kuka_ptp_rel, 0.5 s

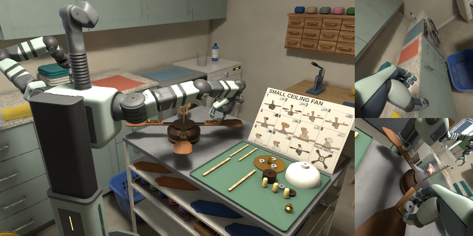R joints 107 49 15 32 -32 -104 -112, 472 -494 119, 1 -1 -100, -32 95 -1, 31, tips 13 18 104, 18 61 105, 3 64 105, -11 63 102. L joints 170 62 44 123 79 -8 -28, 426 329 283, 0 0 -100, -99 -17 0, 48, tips 13 -9 104, 17 -70 106, 4 -70 105, -10 -71 103. Torso joints 728. Base. Camera -811 -653 712, 87 26 -42, 28 -96 -1

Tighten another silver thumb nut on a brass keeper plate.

R: PTP_REL {A1 -0.60, A2 -0.43, A3 0.37, A4 -0.78, A5 0.80, A6 -0.96, A7 -1.58}
R: GRIP(24.8)
R: SET_thumb({thumb_x -0.1, thumb_y 5.1, thumb_z -0.1})
R: SET_index({index_x 0.0, index_y -4.8, index_z -0.1})
R: SET_middle({middle_x -0.4, middle_y -5.1, middle_z 0.1})
R: SET_ring({ring_x 0.0, ring_y -4.6, ring_z 0.0})
L: PTP_REL {A1 -0.07, A2 -0.07, A3 0.00, A4 -0.07, A5 -0.05, A6 0.00, A7 -0.01}
L: GRIP(48.2)
